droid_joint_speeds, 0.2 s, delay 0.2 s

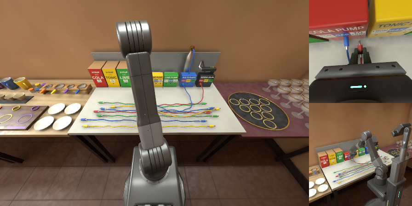R joints -16 39 89 -14 28 27, 653 77 52, 44 1 -90, 1 -100 0, 14. Torso joints 397. Base. Head 0 46. Camera -87 0 600, 70 0 -72, 0 -100 0

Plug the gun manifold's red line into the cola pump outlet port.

[0.01, 0.08, -0.14, -0.01, 0.06, 0.00, 1.00, 0.000, 0.000, 0.000, 0.00, 0.00, 0.00]
